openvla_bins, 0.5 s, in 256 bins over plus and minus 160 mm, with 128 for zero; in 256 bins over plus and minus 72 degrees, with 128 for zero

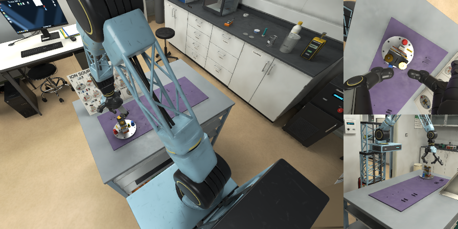R -323 0 942, 0 61 79, -87 -39 30, 32, tips 0 -28 158, 30 123 158, 0 27 160, -30 123 158. Base. Camera 914, 0 -61 -80

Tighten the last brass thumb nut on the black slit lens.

159 124 71 128 128 128 100 128 117 135 128 129 128 128 139 135 128 129 127 128 128 128
